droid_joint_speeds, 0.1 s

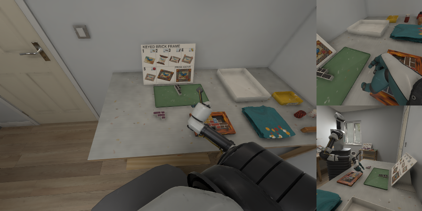R joints -19 42 112 -11 -75 142, 382 -506 75, 67 -9 -74, -23 -97 -9, 33, tips 15 13 124, 15 79 125, 6 43 74, -10 40 66, -21 39 59. Torso joints 366. Base. Camera 69 -43 663, 56 -31 -77, -48 -88 1

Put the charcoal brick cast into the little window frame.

[1.13, -0.76, -0.71, -0.71, -0.33, -0.86, 0.67, -0.009, -0.019, -0.001, 0.000, 0.025, -0.002, -0.010, 0.000, 0.009, -0.010, 0.000, 0.009, -0.010, 0.000, 0.008, 0.000, 0.000, 0.000, 0.00]
